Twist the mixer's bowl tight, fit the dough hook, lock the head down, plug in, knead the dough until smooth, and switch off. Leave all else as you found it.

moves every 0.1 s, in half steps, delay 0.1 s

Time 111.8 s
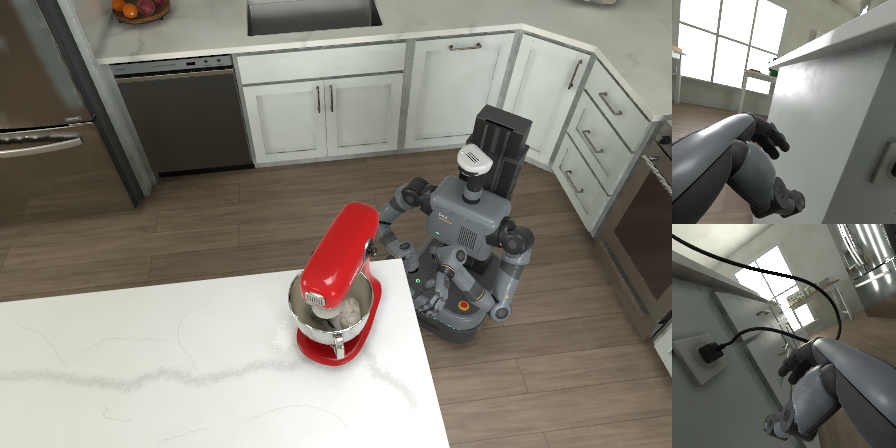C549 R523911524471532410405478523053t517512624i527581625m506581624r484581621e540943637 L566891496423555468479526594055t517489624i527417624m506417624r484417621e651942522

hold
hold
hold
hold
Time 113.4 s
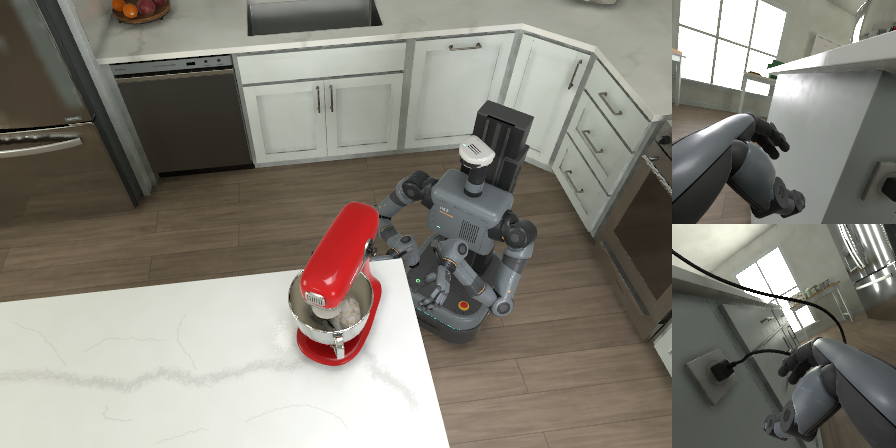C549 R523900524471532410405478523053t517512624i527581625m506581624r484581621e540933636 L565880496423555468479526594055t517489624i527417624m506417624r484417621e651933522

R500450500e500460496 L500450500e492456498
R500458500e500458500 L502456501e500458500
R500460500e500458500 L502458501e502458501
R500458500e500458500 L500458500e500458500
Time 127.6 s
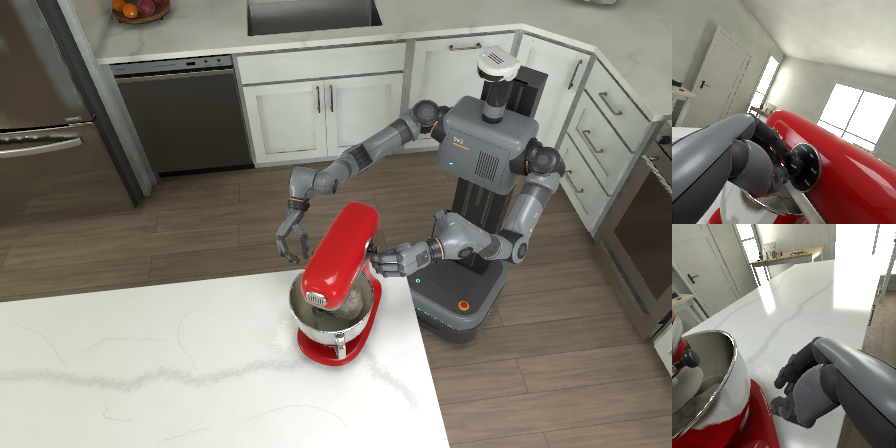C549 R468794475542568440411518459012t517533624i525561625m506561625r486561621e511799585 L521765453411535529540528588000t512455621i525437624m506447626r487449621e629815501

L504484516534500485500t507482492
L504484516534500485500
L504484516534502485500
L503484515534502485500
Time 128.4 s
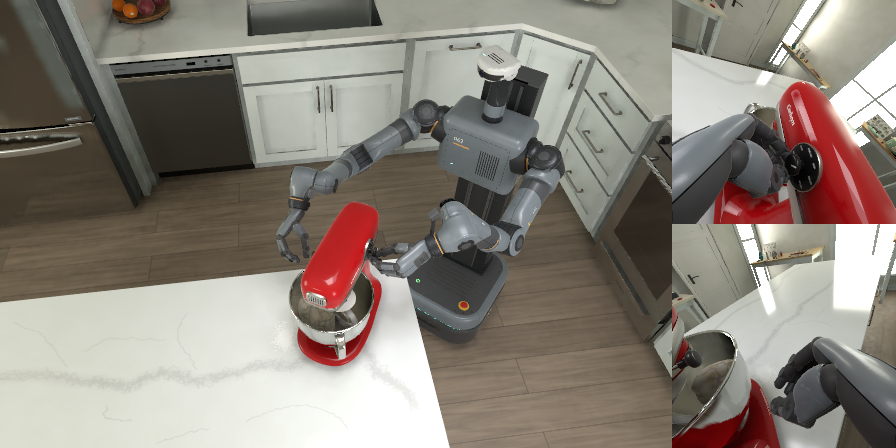C549 R469793475542568440411518459012t517533624i525561625m506561625r486561621e511799585 L521765454419535547539472588000t512455621i525437624m506447626r487449621e623802498

L499486509525502489500
L500488507521500491500
L501492505512500495500
L501500503
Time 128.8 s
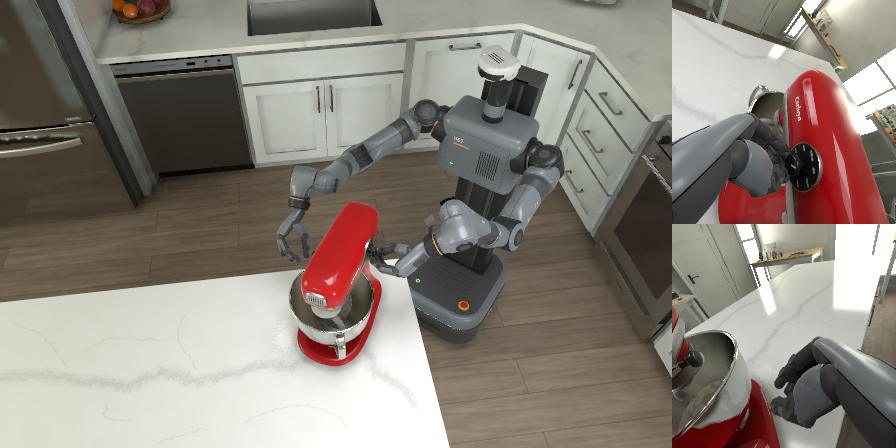C549 R469793475542568440411518459012t517533624i525561625m506561625r486561621e511799585 L522764455422531554536452580000t512455621i525437624m506447626r487449621e620796498

L503504502
L504508505
L504506505t505485493i499510496m500510495
Lt503493497i500506498m500509496
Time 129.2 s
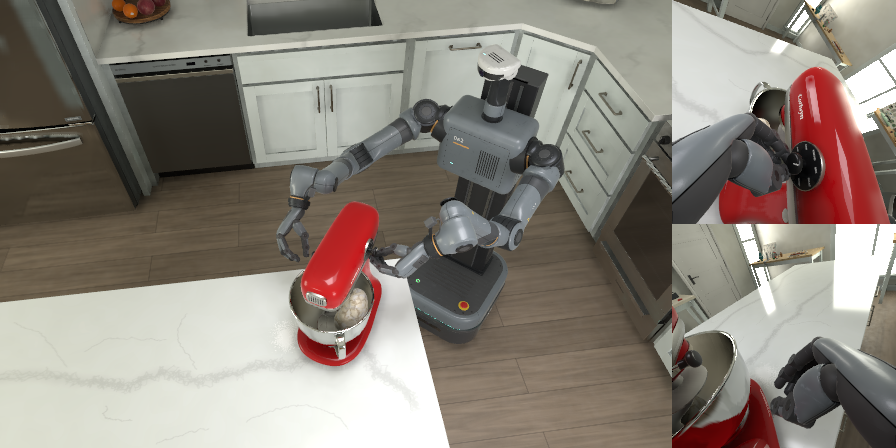C549 R468793476542568440411518459012t517533624i525561625m506561625r486561621e511799585 L522766455422531555536451579000t515452620i525441623m506447626r487449621e620796498

L505498503t502499500i500501500m500507497
L506498501t502497499i500503500
R503498499 Lt502494497i500505498m500508496
L505498499t501495498i500504499m500505497r500498500
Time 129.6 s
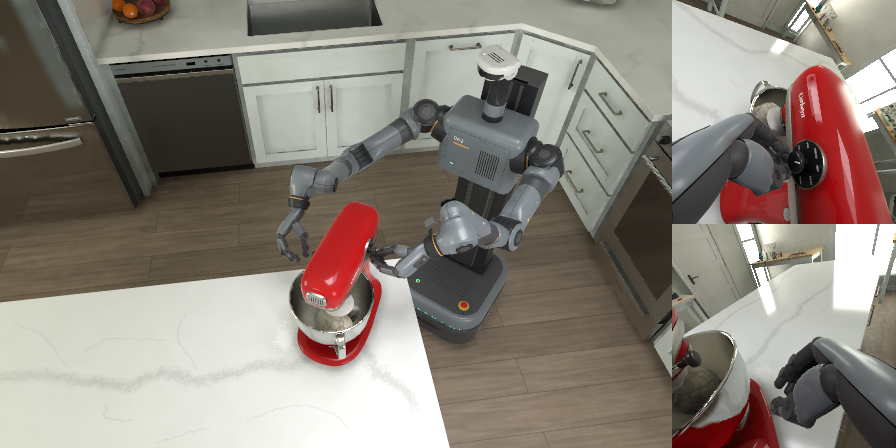C549 R469793476542568440411518459012t517533624i525561625m506561625r486561621e511799585 L522766455422531555536451579000t517452621i525440624m506448626r487449621e621797498

R501498503 L508498498t500508501i500497500m500494499r499490501
L515498495t500524503i501487501m500483500r499485500
L524498491t500530503i501484501m500480500r498482500
L529496486i501487501m500483500r499488499
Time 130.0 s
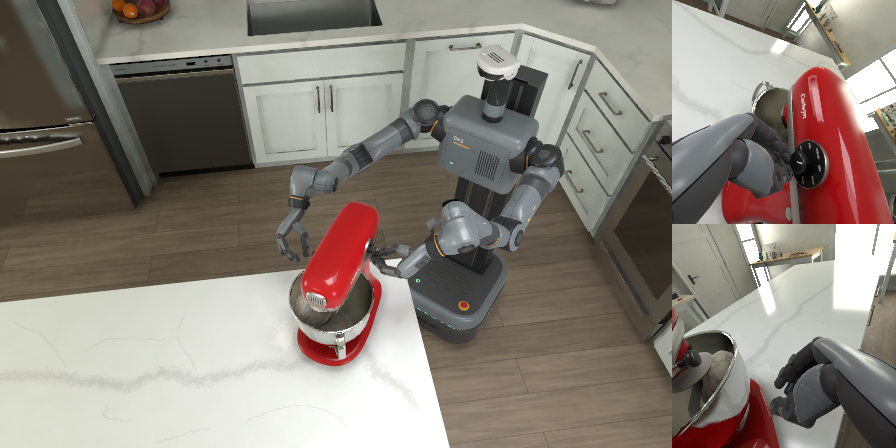C549 R469793476542568440411518459012t517533624i525561625m506561625r486561621e511799585 L524766455422531555536451579003t517459621i525437624m506443625r486441621e621797497

L531490479m500489499r499489500
L526482476i500498500
L513478482
L503480490501498498500
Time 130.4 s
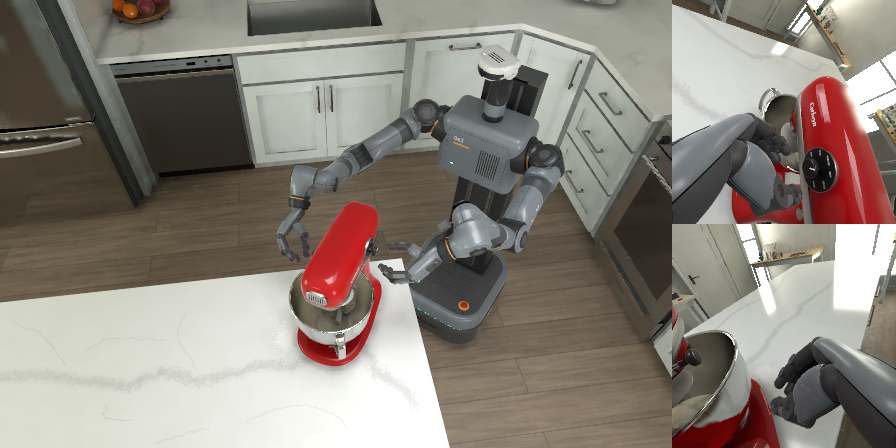C549 R469793475542568440411518459012t517533624i525561625m506561625r486561621e511799585 L530764451422531555536451579041t517482623i526424625m506425624r485425621e624796496

hold
L498498499500500500500
hold
hold
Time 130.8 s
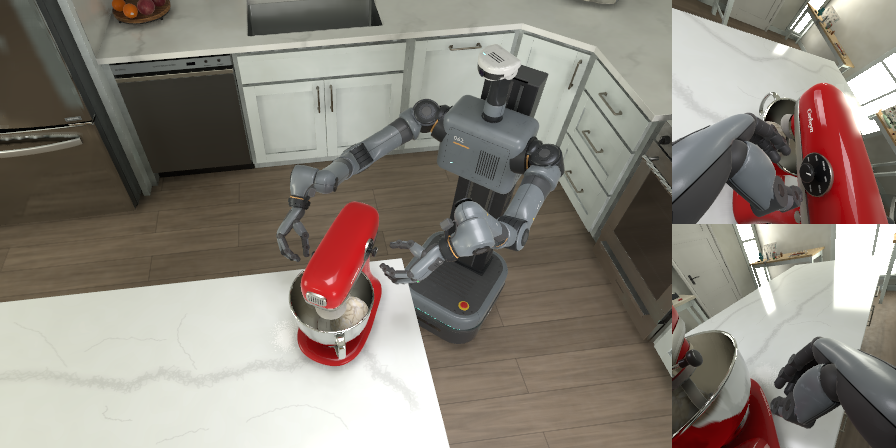C549 R469793476542568440411518459012t517533624i525561625m506561625r486561621e511799585 L530761449422531554535450579042t517483623i526424625m506424624r485424621e623793495

hold
hold
hold
hold
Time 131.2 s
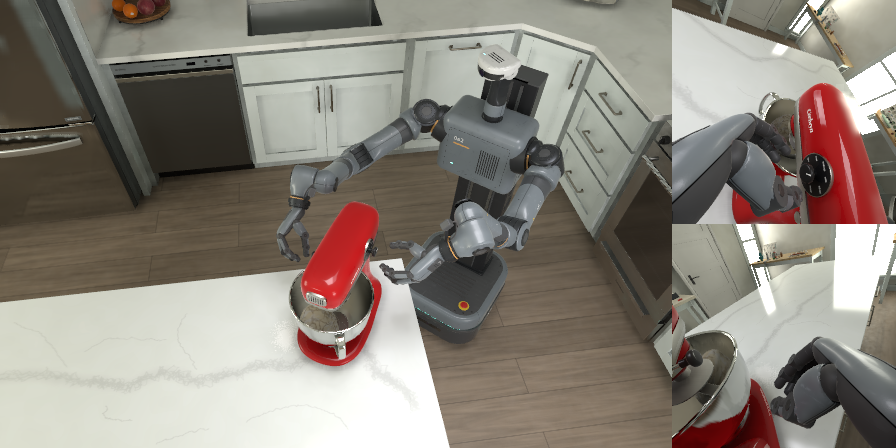C549 R469793476542568440411518459012t517533624i525561625m506561625r486561621e511799585 L530761449422531555536450579042t517483623i526424625m506424624r485424621e623793495

L502500501
hold
hold
hold
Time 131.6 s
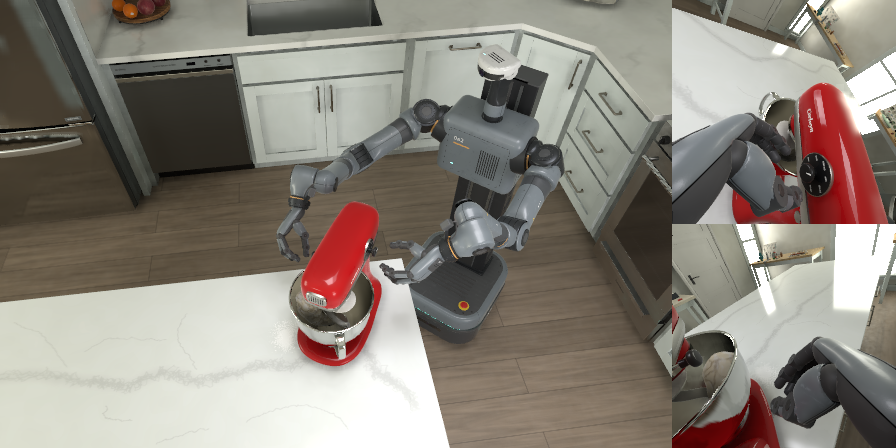C549 R469793476542568440411518459012t517533624i525561625m506561625r486561621e511799585 L530761449422531555536450579042t517483623i526424625m506424624r485424621e623794495

hold
hold
hold
hold
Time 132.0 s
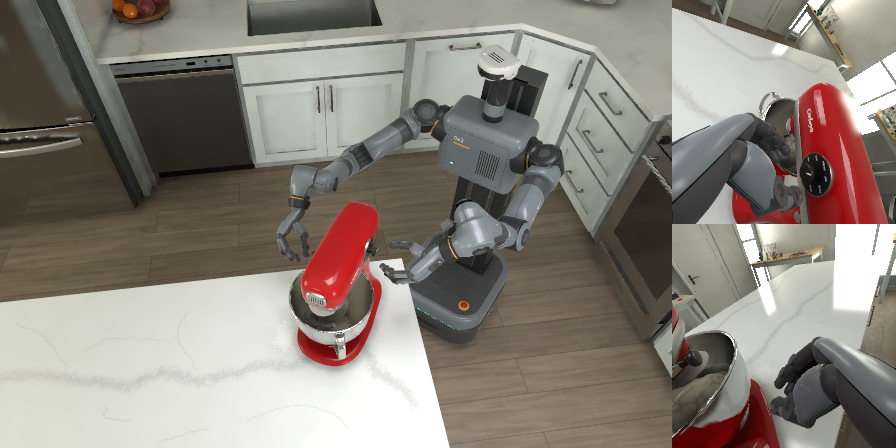C549 R469793476542568440411518459012t517533624i525561625m506561625r486561621e511799585 L530761449422531555536450579042t517483623i526424625m506424624r485424621e623794495

hold
hold
hold
hold
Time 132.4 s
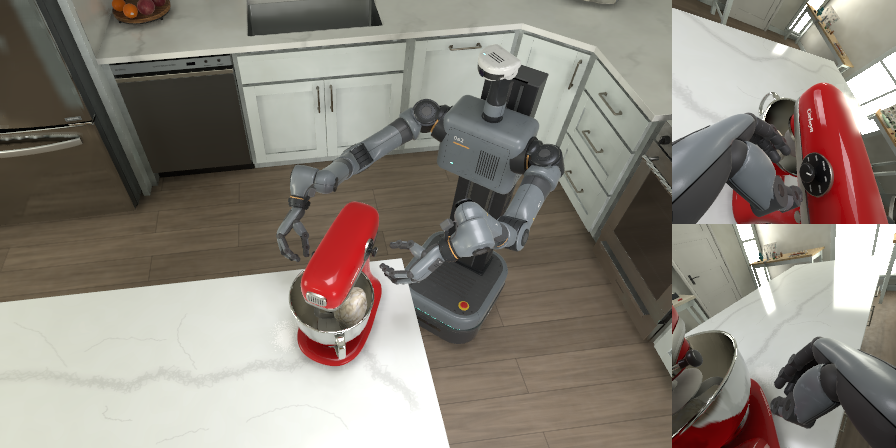C549 R469793476542568440411518459012t517533624i525561625m506561625r486561621e511799585 L530761449422531555536450579042t517483623i526424625m506424624r485424621e623794495

hold
hold
hold
hold
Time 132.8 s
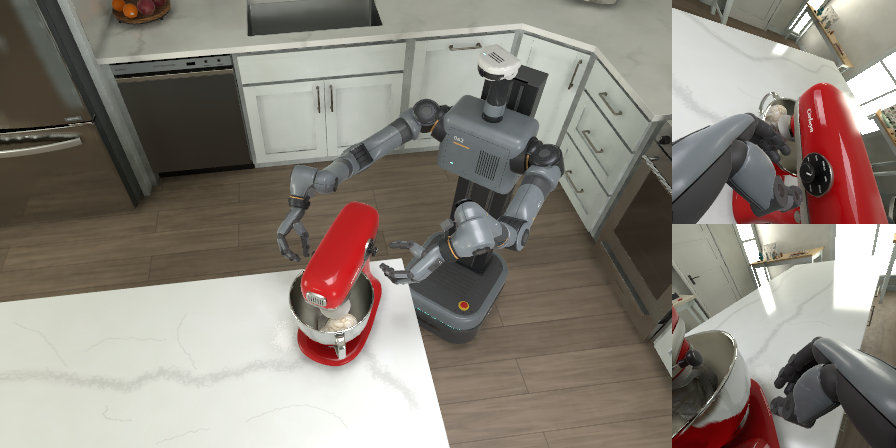C549 R469793476542568440411518459012t517533624i525561625m506561625r486561621e511799585 L530761449422531555536450579042t517483623i526424625m506424624r485424621e623794495

hold
hold
hold
hold
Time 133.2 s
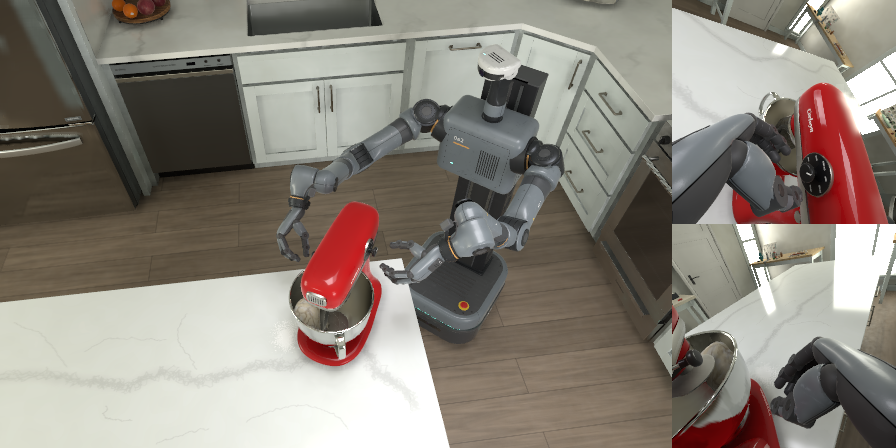C549 R469793476542568440411518459012t517533624i525561625m506561625r486561621e511799585 L530761449422531555536450579042t517483623i526424625m506424624r485424621e623794495

hold
hold
hold
hold
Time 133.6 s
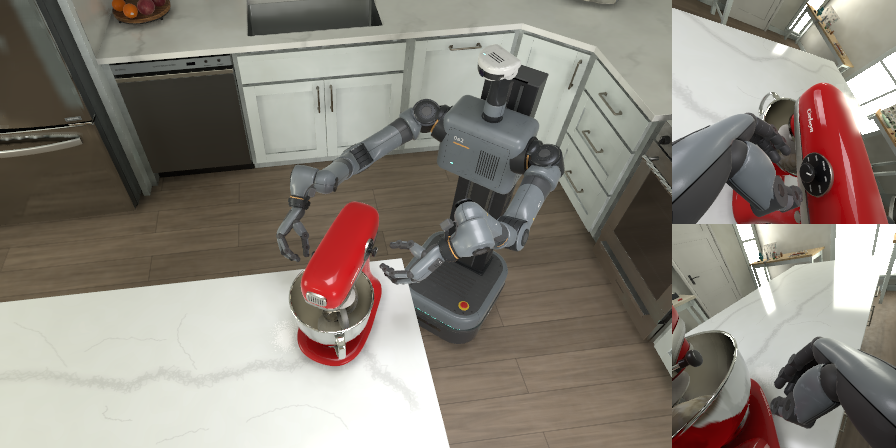C549 R469793476542568440411518459012t517533624i525561625m506561625r486561621e511799585 L530761449422531555536450579042t517483623i526424625m506424624r485424621e623794495

hold
hold
hold
hold
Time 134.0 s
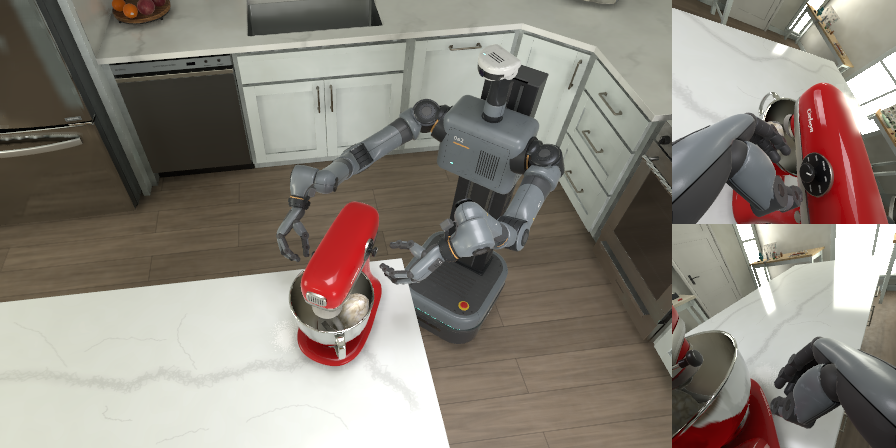C549 R469793476542568440411518459012t517533624i525561625m506561625r486561621e511799585 L530761449422531555536450579042t517483623i526424625m506424624r485424621e623794495

hold
hold
hold
hold
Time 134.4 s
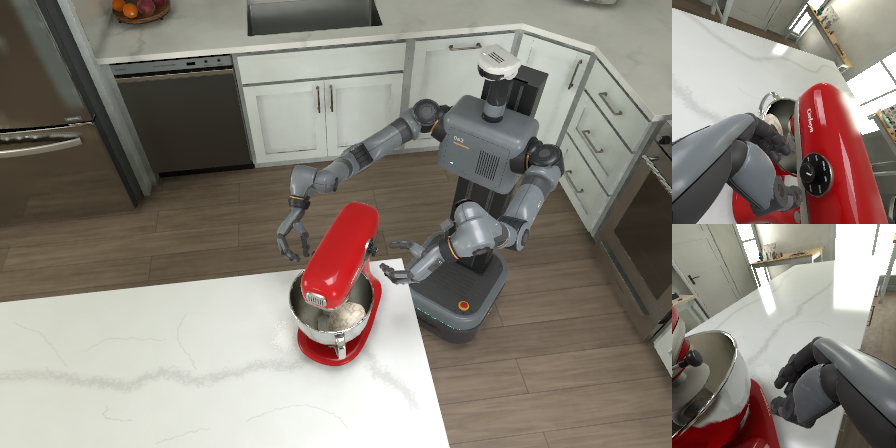C549 R469793476542568440411518459012t517533624i525561625m506561625r486561621e511799585 L530761449422531555536450579042t517483623i526424625m506424624r485424621e623794495

hold
hold
hold
hold
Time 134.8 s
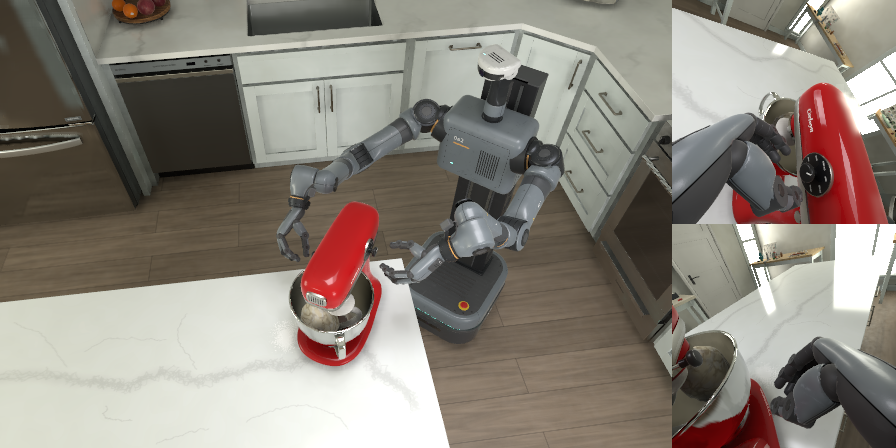C549 R469793476542568440411518459012t517533624i525561625m506561625r486561621e511799585 L530761449422531555536450579042t517483623i526424625m506424624r485424621e623794495

hold
hold
hold
hold
